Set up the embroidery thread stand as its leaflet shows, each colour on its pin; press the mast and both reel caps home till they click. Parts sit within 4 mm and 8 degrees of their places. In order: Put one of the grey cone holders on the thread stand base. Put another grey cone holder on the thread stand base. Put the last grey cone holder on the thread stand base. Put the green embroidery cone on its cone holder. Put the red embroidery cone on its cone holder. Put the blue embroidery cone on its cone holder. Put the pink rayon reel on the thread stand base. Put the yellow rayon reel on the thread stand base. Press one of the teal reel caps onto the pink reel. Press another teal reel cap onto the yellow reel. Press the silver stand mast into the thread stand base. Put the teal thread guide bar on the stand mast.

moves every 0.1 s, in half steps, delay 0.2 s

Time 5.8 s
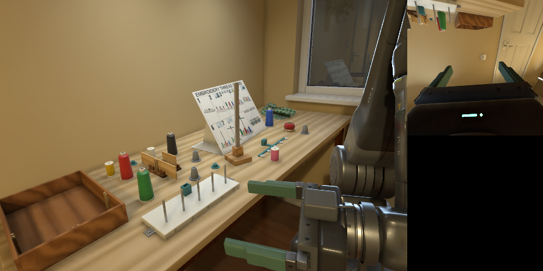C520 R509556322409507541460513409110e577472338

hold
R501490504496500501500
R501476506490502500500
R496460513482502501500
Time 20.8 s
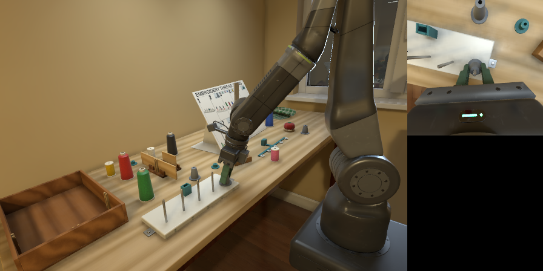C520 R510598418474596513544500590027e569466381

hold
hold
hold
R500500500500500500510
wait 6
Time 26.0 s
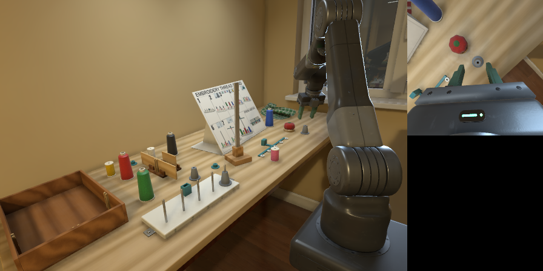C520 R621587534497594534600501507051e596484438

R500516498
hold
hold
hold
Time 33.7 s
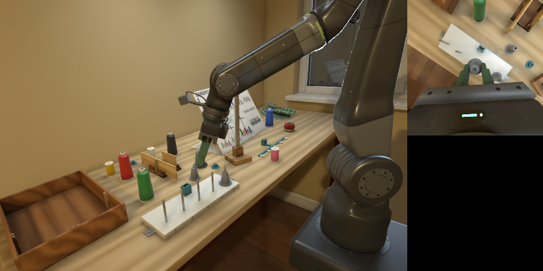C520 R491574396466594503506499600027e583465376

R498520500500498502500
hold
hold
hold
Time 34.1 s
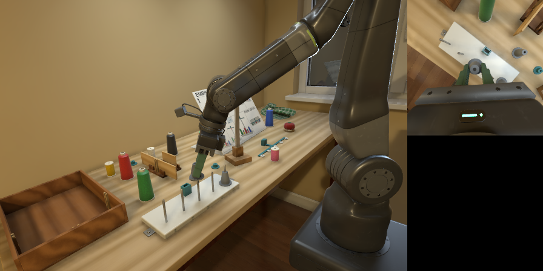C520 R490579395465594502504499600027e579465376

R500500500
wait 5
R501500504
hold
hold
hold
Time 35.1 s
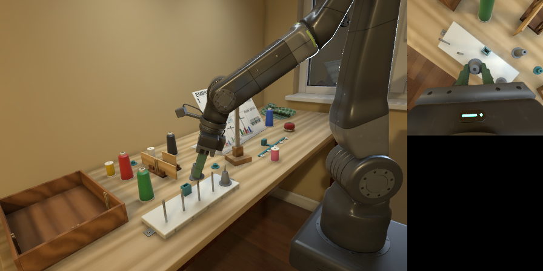C520 R490579396465594502504499600027e579465376

R502504500498500498500
R502508500
R500508502
R500506500
R502508500
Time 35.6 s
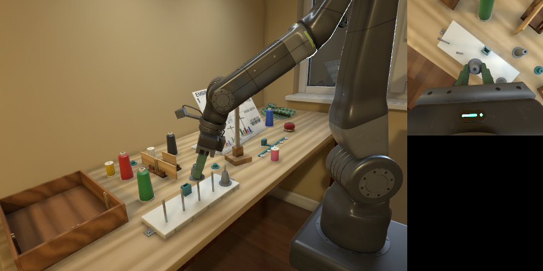C520 R490580396466594501504500600027e577465376

R502512500
R500520500
R500530500
R502538500
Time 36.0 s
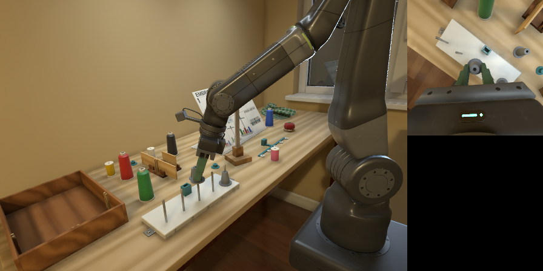C520 R490582396466594501504500600027e575465376

R502542500
R500542500
R502540500
R502534500
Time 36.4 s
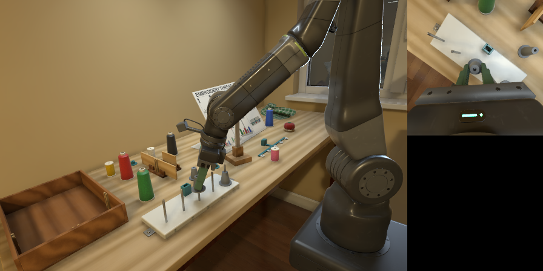C520 R490591396466594501504500600027e567467376

R502528500
R502516500
hold
hold
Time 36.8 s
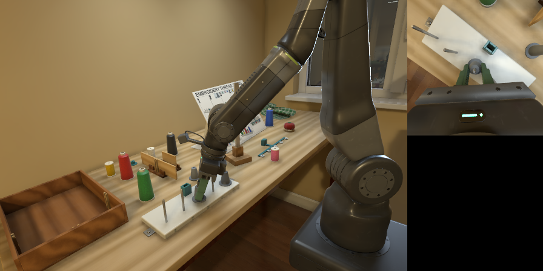C520 R490598396466594501504500600027e561468377

R502500500500500500510
R502500500500500500509
hold
hold
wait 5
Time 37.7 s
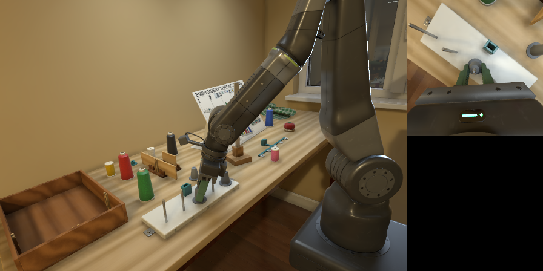C520 R490598396466594501504500600036e561468377

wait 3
R500486500
R500468500
R502442500
R502422502
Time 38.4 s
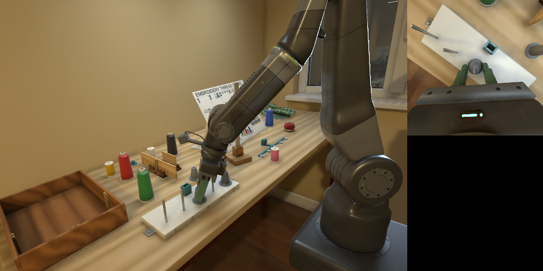C520 R490595396466594501504500600036e564467377

R500424510500502500500
R497440520500506500500
R492460547498510498500
R490476573498514498515
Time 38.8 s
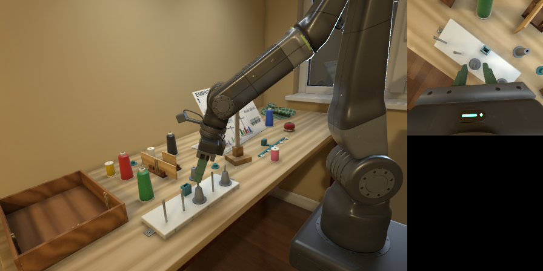C520 R489579399466594502507500600036e577465376

R487492591501520496500
R486504597501522496500
R483514601501522496500
R486522599500522498500
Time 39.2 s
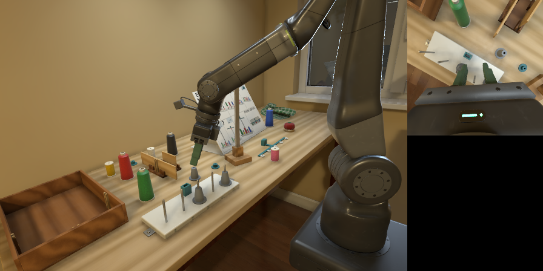C520 R487577416469595505519501598036e571466380

R488532583500520498500
R492540562500516498500
R496542534
R500538514502504500500
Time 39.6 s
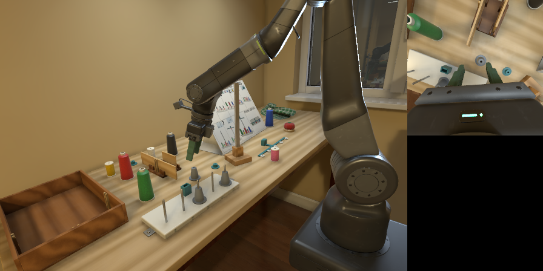C520 R484584434472596509533501594051e559469387

R502524502
R500512498
R502504498500500500500
hold
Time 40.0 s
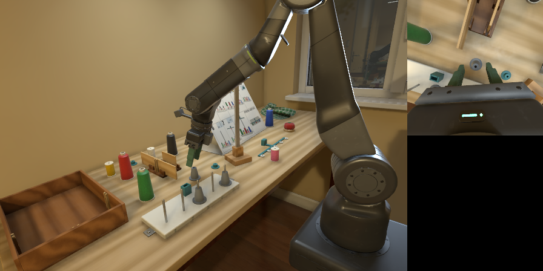C520 R484590436472596510535500594051e555471390

R502498500
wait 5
R502498498
hold
hold
hold
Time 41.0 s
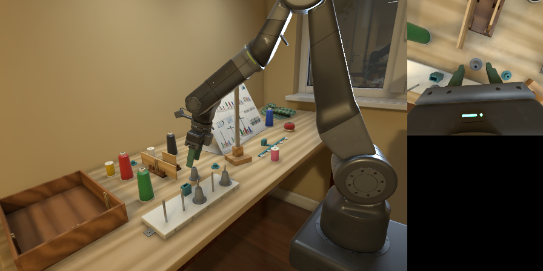C520 R484590436472596510535500594051e555471390

R502514498
R502530498
R502546498
R502552498
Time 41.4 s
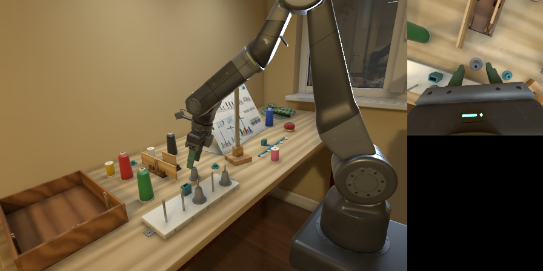C520 R484593436472596510535500594051e553472390

R502540500
R502524500
hold
hold
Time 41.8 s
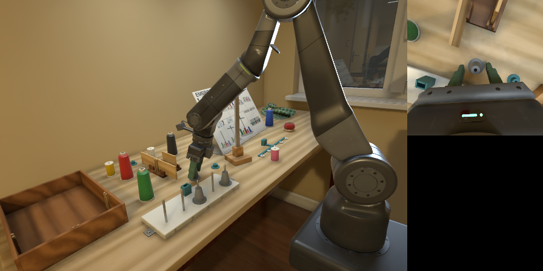C520 R484602436472596510535500594051e547474393

hold
R500500498500500500460
R500500498500500500460
R502498500500500500460
R502498500
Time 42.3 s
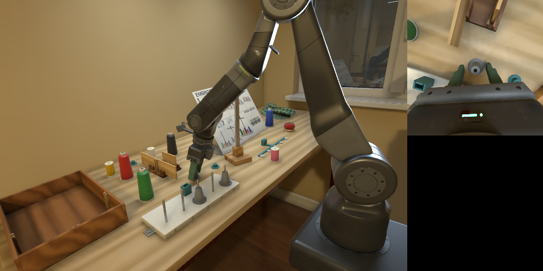C520 R484602435473596510535500594051e546475393

R502498500500500500468
hold
hold
hold
hold
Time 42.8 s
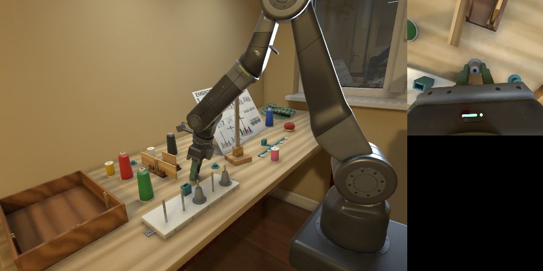C520 R484602436473596510535500594027e546475393

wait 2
R500490498
R501476496
R497460481500498500500
R492450462500494500500
R486446437500490500500
R481448420500488500500
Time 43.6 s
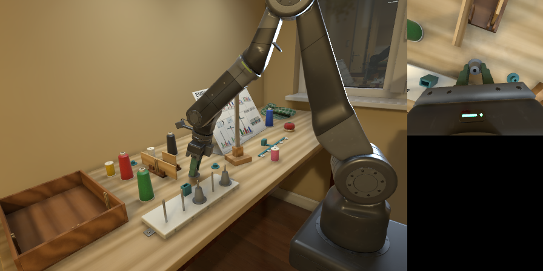C520 R483596433473596509534500594027e552472389

R480454412500488500500
R478458409500486500500
R476462409500484502500
R476464409498484502500
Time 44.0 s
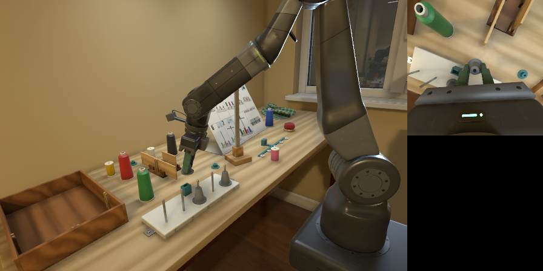C520 R479586416472596508525499597027e560469381

R477466407498486500500
R477468407498486500500
R477472407500486500500
R478478409500488500500
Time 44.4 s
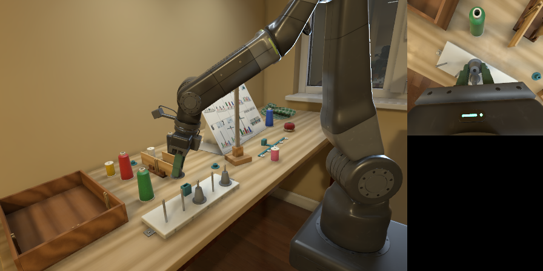C520 R474578395471596505514500599027e564467375

R482492422498490502500
R487506443498492502500
R491516468
R496520487
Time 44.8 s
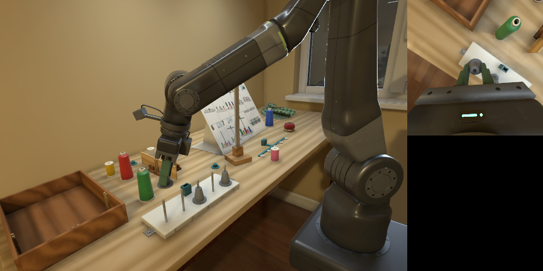C520 R470575377471596502506500600027e563468371

R500516498
R502508500
R502504500
hold
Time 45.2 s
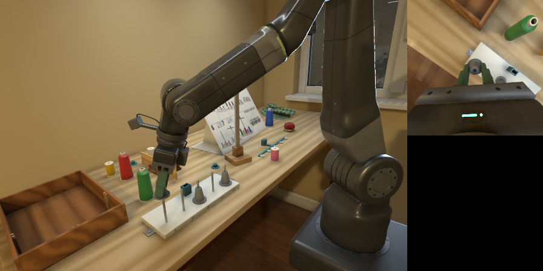C520 R468579374470596502505500600027e561468370

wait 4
R502498502
hold
R502498502
hold
hold
